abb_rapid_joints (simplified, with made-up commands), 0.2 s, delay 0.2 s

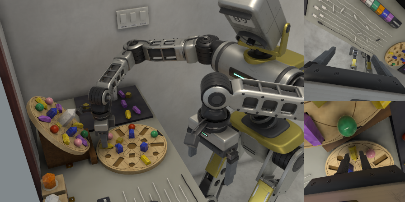R joints 75 58 -85 90 -98 82 -113, 472 -329 846, 0 0 -100, -57 -82 0, 31. L joints 128 38 -109 83 -62 99 -137, 470 210 1129, 0 0 -100, 0 -100 0, 110. Torso joints 386. Base. Camera 931 624 1728, -49 -67 -56, -80 60 -3
T_ROB_R: MoveAbsJ [75.0,57.9,-85.0,89.8,-98.1,82.3,-113.2], v10, fine, tool0;
T_ROB_R: g_MoveTo 30.6;
T_ROB_L: MoveAbsJ [127.7,37.7,-109.2,83.2,-61.7,98.6,-137.3], v10, fine, tool0;
T_ROB_L: g_MoveTo 110.0;
Set_torso [386.3];
Set_base [0.0,0.0,0.0];

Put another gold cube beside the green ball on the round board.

T_ROB_R: MoveAbsJ [75.5,73.1,-83.0,101.9,-95.8,84.2,-111.5], v400, fine, tool0;
